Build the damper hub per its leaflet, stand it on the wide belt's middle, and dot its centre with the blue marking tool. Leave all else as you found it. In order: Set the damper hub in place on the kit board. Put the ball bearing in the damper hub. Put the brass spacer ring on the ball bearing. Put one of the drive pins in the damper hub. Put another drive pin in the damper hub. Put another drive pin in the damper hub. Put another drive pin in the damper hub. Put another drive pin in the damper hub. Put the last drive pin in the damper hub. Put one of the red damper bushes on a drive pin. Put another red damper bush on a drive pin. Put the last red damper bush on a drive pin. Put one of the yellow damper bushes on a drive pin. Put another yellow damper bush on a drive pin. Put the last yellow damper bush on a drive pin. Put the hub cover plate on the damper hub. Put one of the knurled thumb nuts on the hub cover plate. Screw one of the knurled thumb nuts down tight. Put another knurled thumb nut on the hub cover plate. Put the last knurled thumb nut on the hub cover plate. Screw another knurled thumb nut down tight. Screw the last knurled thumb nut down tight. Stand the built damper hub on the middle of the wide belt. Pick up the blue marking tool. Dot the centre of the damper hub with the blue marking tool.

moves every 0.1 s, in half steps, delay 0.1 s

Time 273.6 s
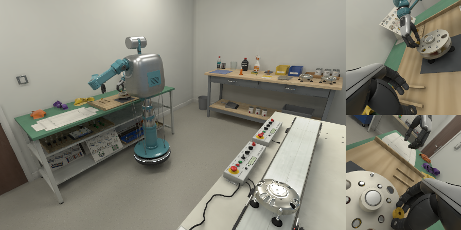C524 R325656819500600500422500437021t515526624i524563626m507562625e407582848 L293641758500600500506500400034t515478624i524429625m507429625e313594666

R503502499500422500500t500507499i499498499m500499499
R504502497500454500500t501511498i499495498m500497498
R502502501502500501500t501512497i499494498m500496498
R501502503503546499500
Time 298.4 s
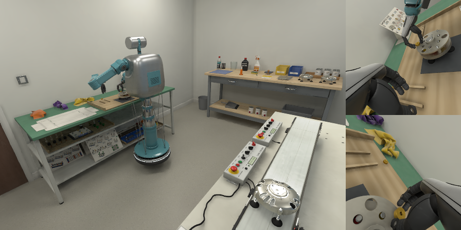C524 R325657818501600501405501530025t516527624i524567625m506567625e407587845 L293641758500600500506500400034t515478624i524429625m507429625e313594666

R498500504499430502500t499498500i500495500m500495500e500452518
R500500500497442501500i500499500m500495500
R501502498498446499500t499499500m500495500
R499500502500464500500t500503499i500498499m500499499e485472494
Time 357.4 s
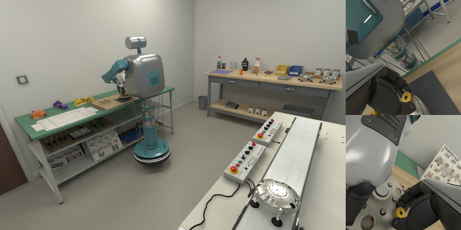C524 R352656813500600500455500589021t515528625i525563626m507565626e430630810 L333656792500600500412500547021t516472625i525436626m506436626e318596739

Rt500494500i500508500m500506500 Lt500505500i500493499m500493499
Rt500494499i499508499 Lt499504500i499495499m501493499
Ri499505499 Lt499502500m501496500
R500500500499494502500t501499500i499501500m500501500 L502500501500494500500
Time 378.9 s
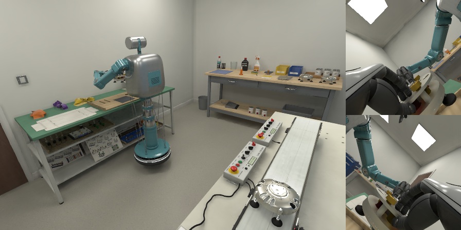C524 R338605823454570445455428447013t515529624i524556624m506558624e437601851 L319605801546570555455572447014t515474625i523447624m506445624e311602700

L501498498 B491503515
B491503516
B491504516
B491504516
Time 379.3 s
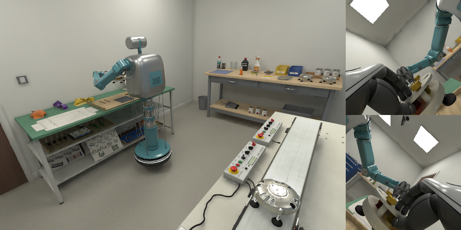C524 R336605815456569443458428445013t515529624i524556624m506558624e434601848 L318605792544570557457572445014t515474625i523447624m506445624e315602691

B491504515
Lt502473491i499504498m499507497 B492503515
B492503514
B493503512
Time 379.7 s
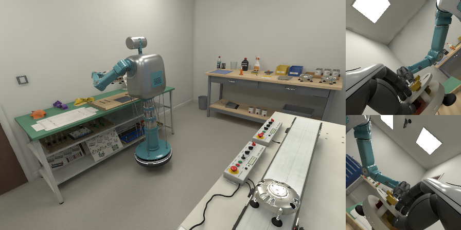C524 R334605807459569441461428443013t515529624i524556624m506558624e430601845 L318605783541570559460572443014t515474624i523447624m506445624e319602682

B494502510
B496501508
B497501506
hold
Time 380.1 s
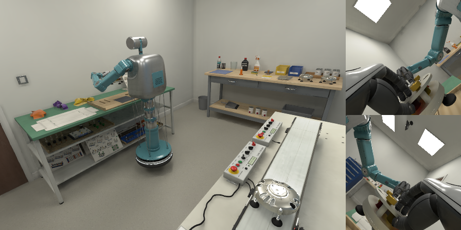C524 R333605802461569440463428442013t515529624i524556624m506558624e428601842 L318604777539570560462572442014t514474624i523447624m505444624e322602677

B499501501
B499501502
B498501505
B496501507
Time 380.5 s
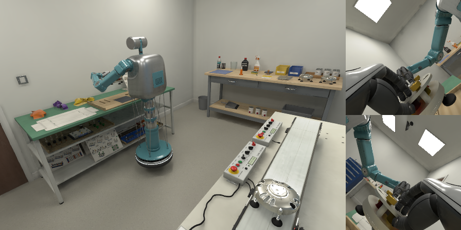C524 R333605801461569439463428441013t515529624i524556624m506558624e427601842 L318605776539570560463572441014t514474624i523446624m505444624e323603675

B494502509
B493503511
B493503513
B492503515
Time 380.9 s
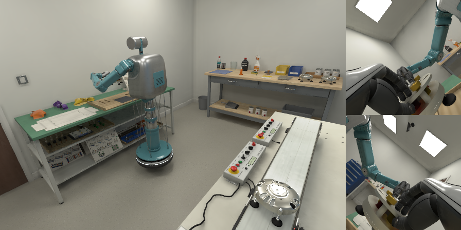C524 R333605796463569438465428440013t515529624i524556624m506558624e426601840 L318605771537570561464572440014t514474624i523446624m505444624e326603670

Li500503499 B491503516
Rt503525491m500495498 B491504516
B491504516
B491504516
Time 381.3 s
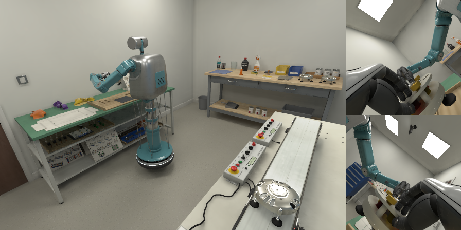C524 R332605788466569436468428439013t515529624i524556624m506558624e423601836 L318605763534570563467572439014t514474624i523446624m505444624e331603662

B491503515
B492503514
B493503513
B494503511
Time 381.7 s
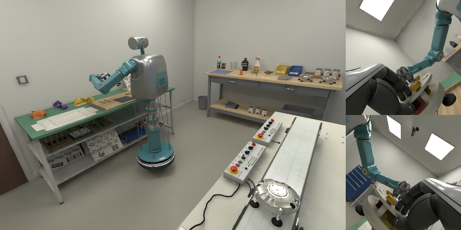C524 R332605780469569435470428437013t515529624i524556624m506558624e420601833 L319605754531570565470572437014t514474624i523446624m505444624e337603655

B494502509
B496501507
B498501505
hold
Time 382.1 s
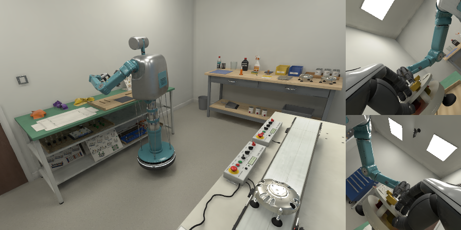C524 R332605775471569434472428436013t515529624i524556624m506558624e418601830 L320605748529570566472572436014t514474624i523446624m505444624e340603650

B499500501
B498501503
B496501506
B495502508
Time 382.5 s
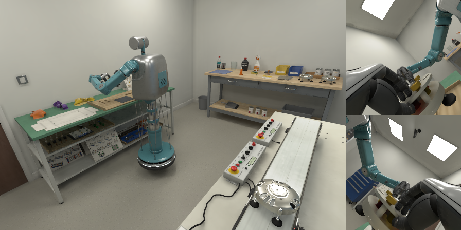C524 R331605774472569434473428436013t515529624i524556624m506558624e418601830 L320605747529570566472572436014t514474624i523446624m505444624e341603649

B494502510
B493503512
B492503514
B492504515
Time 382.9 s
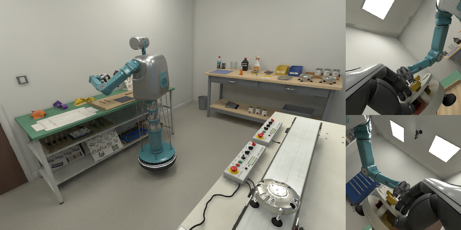C524 R332605769474569433475428435013t515529624i524556624m506558624e416601827 L321605742526570567474572435014t514474624i523446624m505444624e345603644

B491504516
B491503516
Li499502500 B491503516
R503496499 B491504516
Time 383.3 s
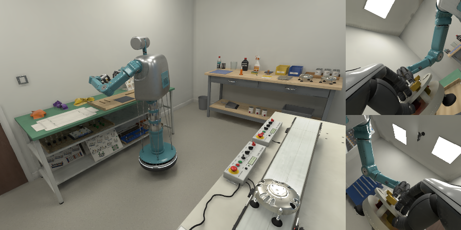C524 R332605761477569432478428434013t515529624i524556624m506558624e414601823 L323605733523570568478572434014t514474624i523446624m505444624e352603637

B491504515
B492503513
B493502512
B494502510
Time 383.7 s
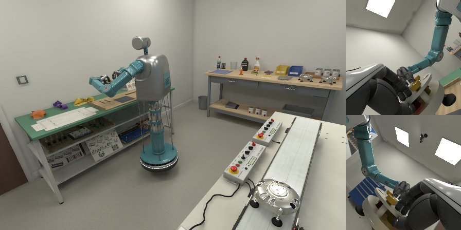C524 R333605753480569431481428433013t515529624i524556624m506558624e412601819 L325605725520570569481572433014t514474624i523446625m505444624e359603630

Rt503526491m500496499 B496502508
B497501506
hold
B499500501
